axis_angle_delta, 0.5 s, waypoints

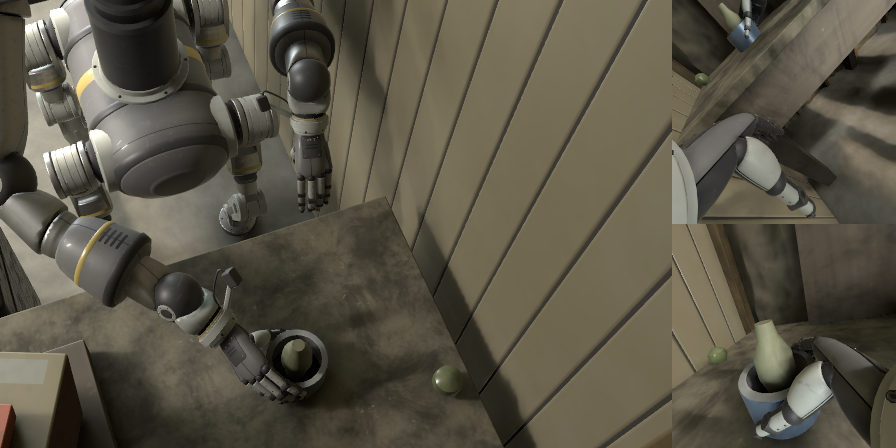R 813 37 821, 19 81 -55, 98 -13 14, 81, tips 12 -8 103, 18 96 99, 4 91 105, -11 88 102, -24 87 86. L 469 182 707, 0 -5 -100, -98 21 -1, 81, tips 13 10 103, 18 -89 104, 3 -90 105, -11 -90 102, -24 -88 86. Camera 1224 -169 2163, -40 23 -89, 37 93 7

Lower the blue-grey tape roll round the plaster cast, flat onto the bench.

right position: 0.0 0.0 -0.1; rotation: -0.61 0.75 -0.24 0.1; thumb: 0.0 -0.2 0.0; index: 0.0 0.3 -0.2; middle: 0.0 0.3 -0.1; ring: 0.0 0.2 -0.1; little: 0.0 0.2 -0.2
left position: 0.0 0.0 0.0; rotation: -0.22 -0.53 0.82 0.6
